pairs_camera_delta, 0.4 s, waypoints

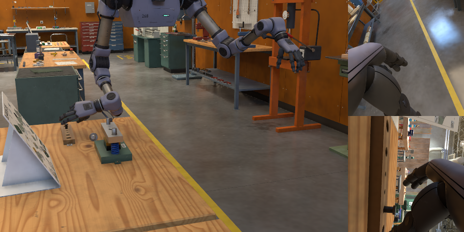R -488 24 1998, -75 43 50, -56 -2 -83, 87, tips 15 -3 125, 25 96 126, 5 102 126, -11 40 66, -27 38 59. L 534 -229 2000, 1 97 25, -49 -21 85, 96, tips 15 12 123, 26 -105 124, 5 -106 125, -16 -106 122, -40 -102 103. Base. Camera 571, -1 -97 -25

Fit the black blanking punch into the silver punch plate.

R: position x=-9 y=-12 z=+1 rotation rx=-13.9 ry=+15.4 rz=-9.8 grip=-32 thumb thumb_x=+0 thumb_y=+17 thumb_z=+0 index index_x=-2 index_y=-16 index_z=+0 middle middle_x=+0 middle_y=-18 middle_z=+0 ring ring_x=+0 ring_y=+0 ring_z=+0 little little_x=+0 little_y=+0 little_z=+0 | L: position x=+0 y=+0 z=+0 | base forward=+0 left=+0 turn_left=+0.0
